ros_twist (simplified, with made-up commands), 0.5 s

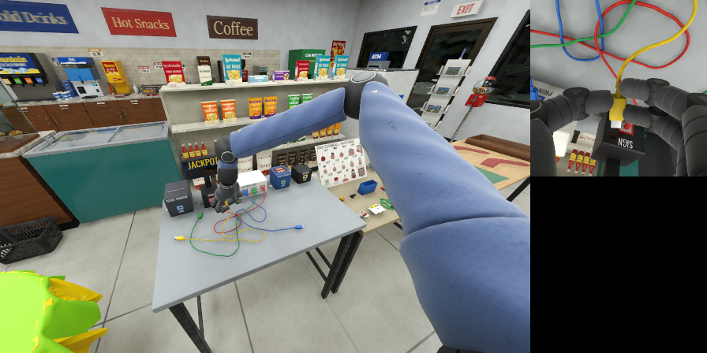R 803 -1 98, 34 9 -93, -44 89 -7, 7, tips 0 -17 159, 15 10 161, -15 16 160. Base. Head -14 33. Camera 144 -26 686, 81 -20 -55, -24 -97 0

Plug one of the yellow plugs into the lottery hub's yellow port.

twist: {linear: {x: 0.092, y: -0.115, z: -0.066}, angular: {x: -0.09, y: 0.61, z: -0.49}}
gripper: {position: 0.000}
thumb: {thumb_x: 0.000, thumb_y: 0.005, thumb_z: -0.003}
index: {index_x: 0.000, index_y: -0.004, index_z: -0.004}
middle: {middle_x: 0.000, middle_y: -0.004, middle_z: -0.002}
cmd_vel: {linear: {x: 0.000, y: 0.000}, angular: {z: 0.000}}
head: {pan: 0.00, tilt: 0.00}
